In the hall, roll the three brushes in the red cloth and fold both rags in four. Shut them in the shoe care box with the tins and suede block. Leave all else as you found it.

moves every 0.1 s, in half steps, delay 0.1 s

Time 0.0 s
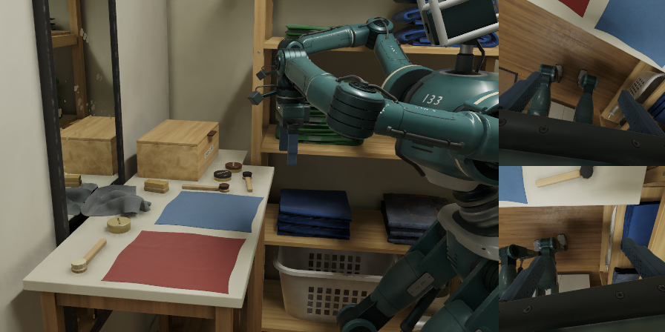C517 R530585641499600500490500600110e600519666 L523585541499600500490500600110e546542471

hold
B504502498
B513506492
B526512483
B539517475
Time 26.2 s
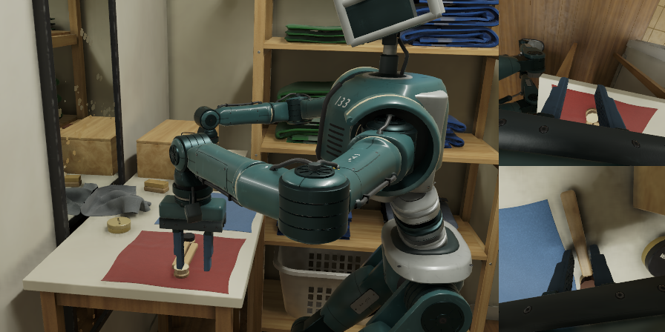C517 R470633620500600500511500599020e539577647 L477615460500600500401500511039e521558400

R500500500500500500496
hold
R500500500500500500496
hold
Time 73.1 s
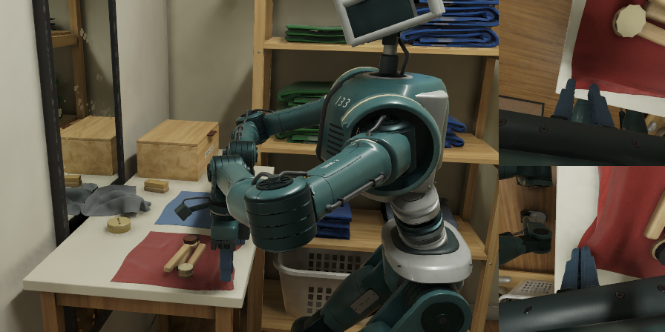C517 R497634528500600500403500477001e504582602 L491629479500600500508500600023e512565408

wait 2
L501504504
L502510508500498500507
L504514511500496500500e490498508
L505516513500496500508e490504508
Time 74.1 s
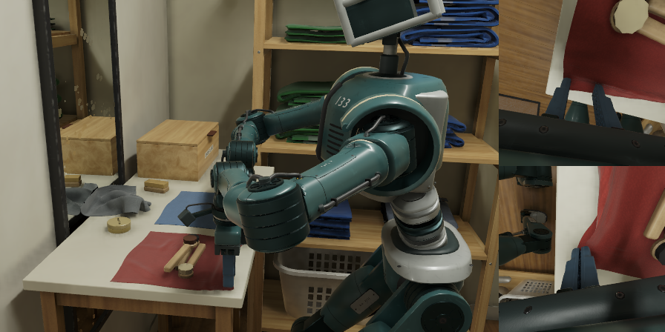C517 R497634528500600500403500477001e504582602 L492633482500600500504500600032e509566410

hold
hold
hold
L500504500
L500508500
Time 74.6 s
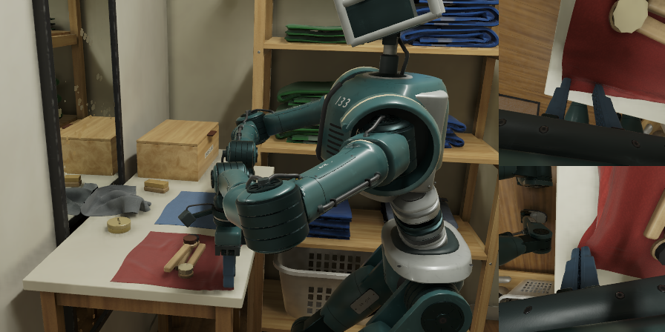C517 R497634528500600500403500477001e504582602 L492633482500600500504500600032e509567410

L500510500
L500508500
L500508500
hold
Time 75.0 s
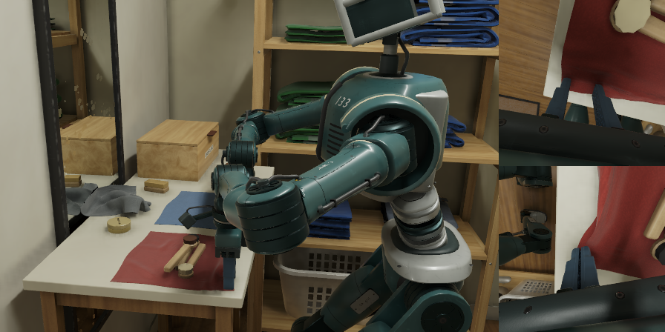C517 R497635528500600500403500477001e504582602 L492634482500600499504501600032e509567410

L500506500
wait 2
L500506500502500500494
L500506502
L500504502
hold
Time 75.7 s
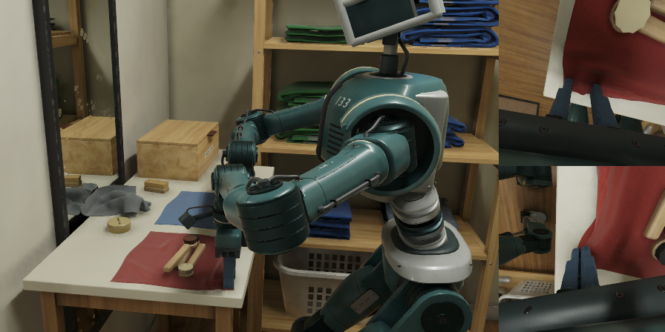C517 R497635528500600500403500477001e504582602 L492634482500600500504500600027e509567410

L500506500500500500496
L500506502
hold
hold
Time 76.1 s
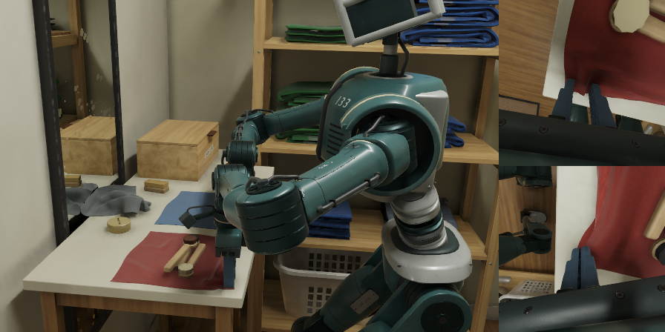C517 R497634528500600500403500477001e504582602 L492634482500600500504500600023e509567410

L500504500502500498496
hold
L500506500
hold
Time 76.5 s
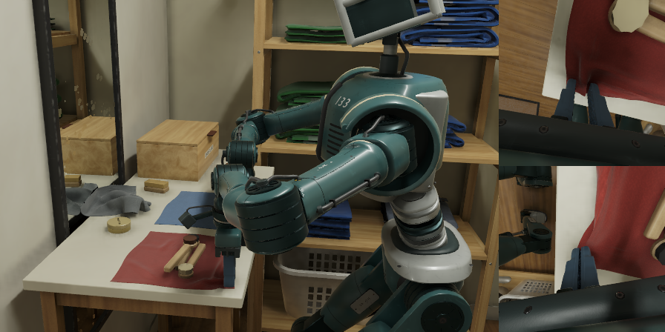C517 R497634528500600500403500477001e504582602 L493634482500600500504500600019e509567410

L500506502500500500496
hold
L500504502
hold
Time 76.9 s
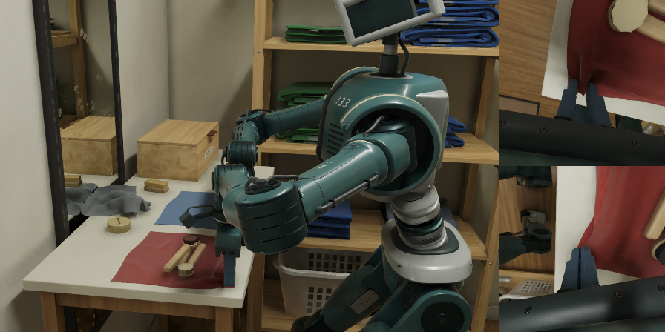C517 R497634528500600500403500477001e504582602 L493634482500600500504500600015e509567411

L500506502502500500496
hold
hold
hold
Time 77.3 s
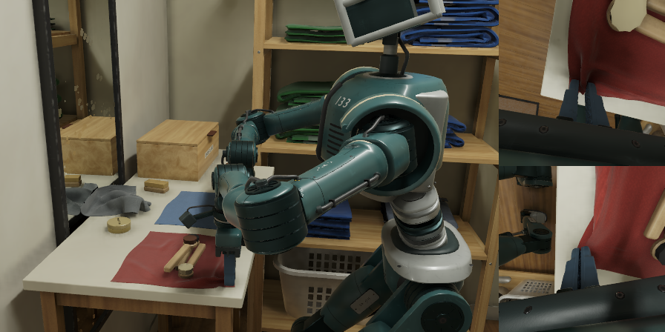C517 R497634528500600500403500477001e504582602 L493634483500600500504500600011e509567411

L500504500500500498497
L500504502
L500506502
hold
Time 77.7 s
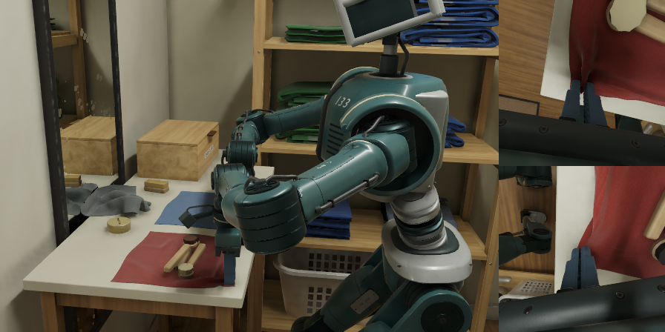C517 R497634528500600500403500477001e504582602 L493634483500600500505500600008e508567411

L500506500500500500497
hold
L500506500500498500505
hold
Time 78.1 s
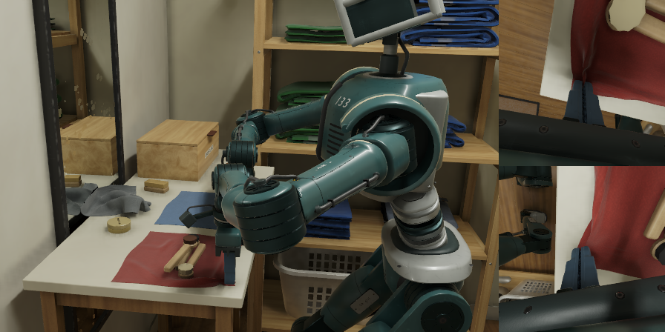C517 R497634528500600500403500477001e504582602 L493634483500600500504500600002e508567411

L500504502500500500495
hold
L500506502
hold
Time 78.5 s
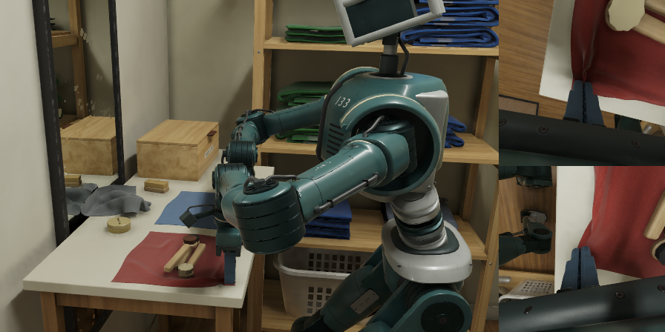C517 R497634528500600500403500477001e504582602 L493634483500600500504500600002e508568411

L500506500
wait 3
R498500502 L498500500502500498500
R497494503502500498500 L496494499
R495484503501500496500 L492484500501500496500
R494474501501498496500 L488472501499500496500
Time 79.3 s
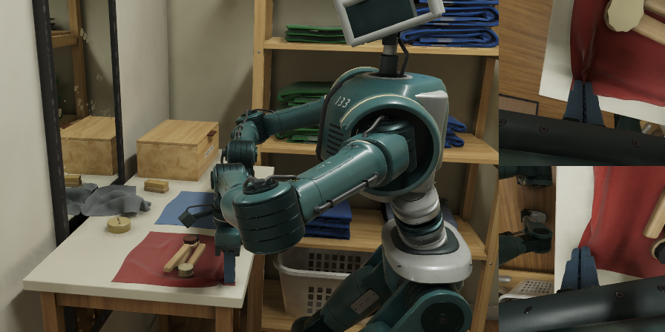C517 R496634529501600500403501477001e503581602 L492634483501600500504500600002e508567411

R490468502499498494500 L484468501499500494500
R486468503498500492500 L484470499498500492500
R481472506500500490500 L480472500500500492500
R478474505500500490500 L478474501500500490500
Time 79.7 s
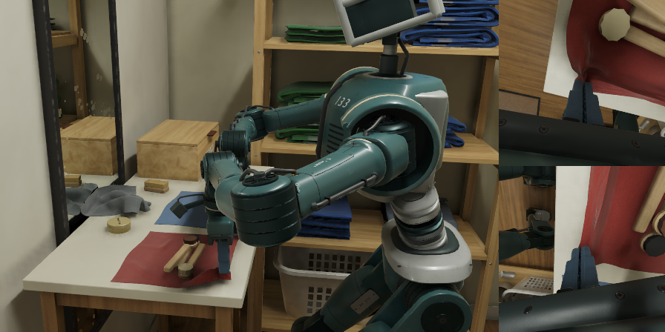C517 R494627529506600499403505476001e502578602 L489627483506600500504500600002e507564412

R477476505500500490500 L473476500498500490500
R475480505500500490500 L471480500498500490500
R471484506500500490500 L472484502498500490500
R469488507500500490500 L469488500498500490500
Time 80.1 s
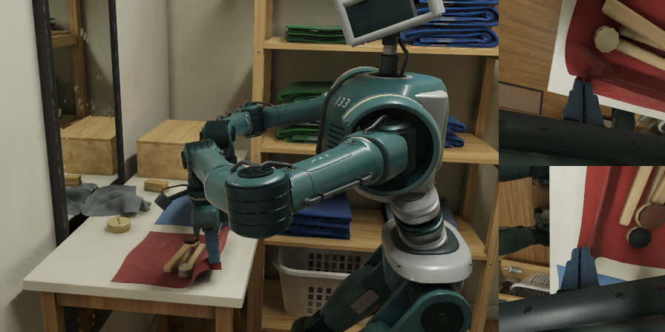C517 R489622530513599499404513476001e502576601 L483622484513599499504500600002e503563415

R469492507499500488500 L467490501498502488500
R469494507499500488500 L465494501499500488500
R469496507499500488500 L465496501498500490500
R467500507500500490500 L465500501498500490500
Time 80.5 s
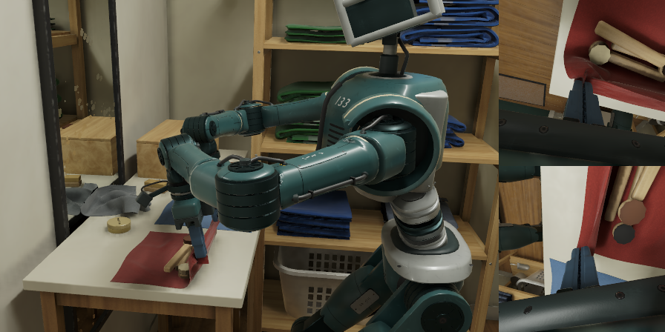C517 R482620531522598498405520476001e501575599 L476620484522598499504500600002e500563420

R466504505500500490500 L467504501498500488500
R466506505499500488500 L467510501498500488500
R469508507499500488500 L467512501498500488500
R468510505499500488500 L468512503498500488500
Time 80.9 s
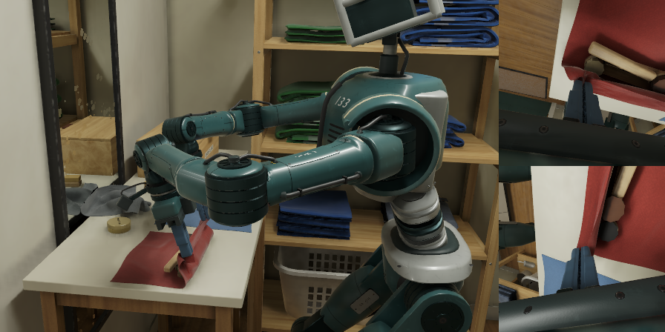C517 R475621532530595497407528476001e500575595 L469621485530595498505501600002e496564426

R468514505502500489500 L468512503498500488500
R468516505502500489500 L467516501498500490500
R470516504500500490500 L469516500498500490500
R475514505500500490500 L474516501498500490500
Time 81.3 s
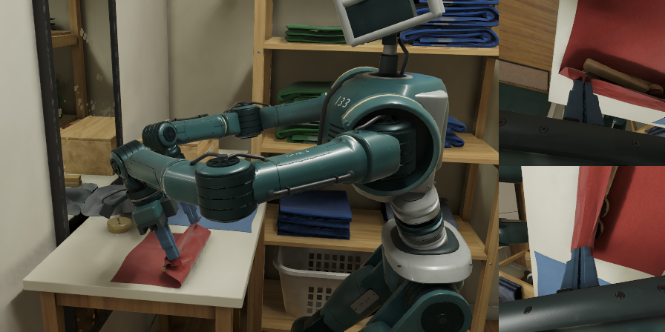C517 R468624533538593496410536475001e499575588 L463624485538592497505501600002e492566433

R480512504500500492500 L480512502
R486508503501500496500 L488510501499502496500
L494504499
R498502502 L498502498
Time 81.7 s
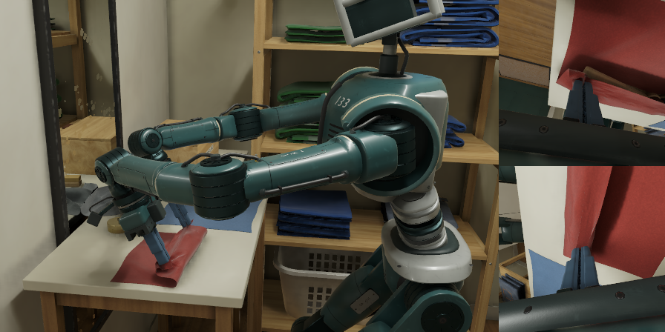C517 R464626533542590495412540475001e498574583 L459626486543590496505502600002e490567438

hold
hold
hold
R498502502500506500500 L500500500500494500500
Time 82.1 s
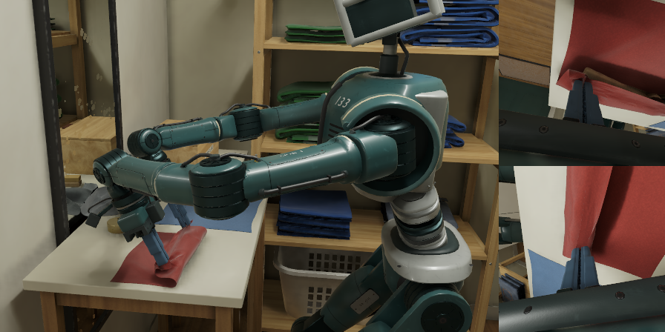C517 R464626533542591496412540475001e498574583 L459626486543590496505502600002e490567438

R498500502498514500500 L500498500502486500500
R498500500494522499500 L498498500504476499500
R500500500492530500500 L498496500506470499500
R500500500492534500500 L498498498508466498500e513498473
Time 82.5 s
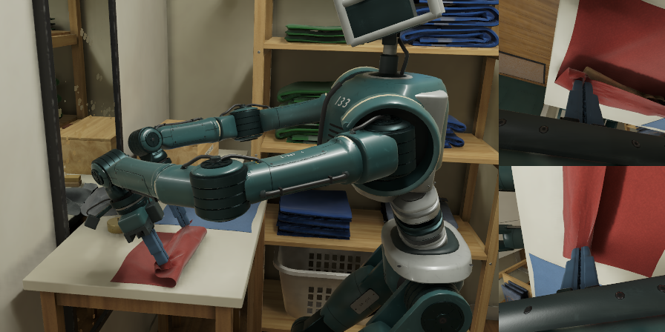C517 R464626533541590488409539484001e499576588 L459626486543590503493500600002e491568435

R500498500492534502500 L498496500508464498500
R498498498492536502500e510508545 L498496500508464498500
R498500498492536500500 L500498500508464498500
R498500500490536500500 L500498500508464498500
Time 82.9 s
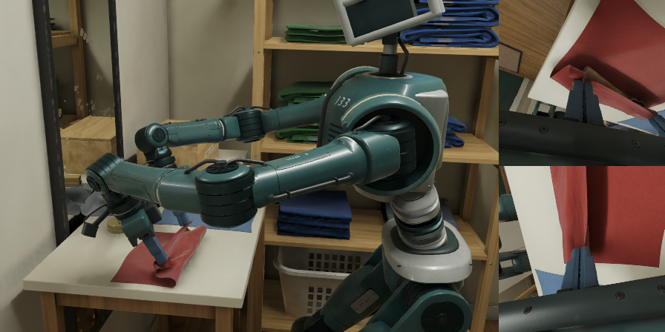C517 R464625533536589473408538506000e501579597 L458625486541589519469494595002e494568429

R500498500490534500500 L498496500508464498500
R500498500492534500500 L498496502508464498500
R498498498492536500500 L498496502508464498500
R498500498491536498500 L498496500507466496500
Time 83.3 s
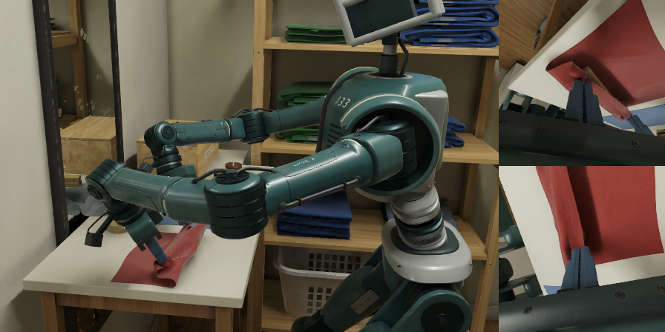C517 R463625533527587459412539526000e505583605 L458625487535587534445490583002e499569422

R498498498493534495500 L496496501507466494500
R498500498494532491500 L496500501506466491500
R498500498494532489500 L498500502504466489500
R498500500493532487500 L498500502503468487500
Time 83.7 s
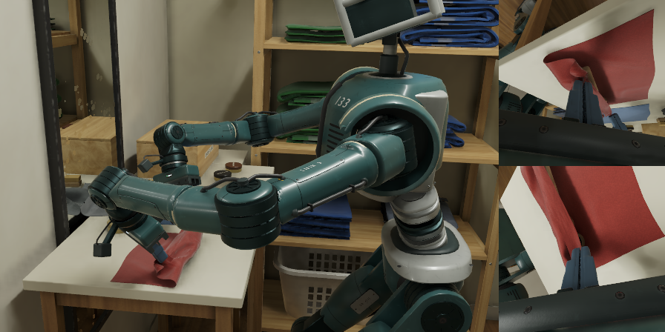C517 R463625533519584449423545544000e508586610 L458624487530584546426490567002e502570418

R500500498493532487500 L498500502503468485500
R498500498495534487500e512506520 L496500501503466485500
R498500498495534487500 L498498500503466485500
R498498498495532487500 L498498500503468487500
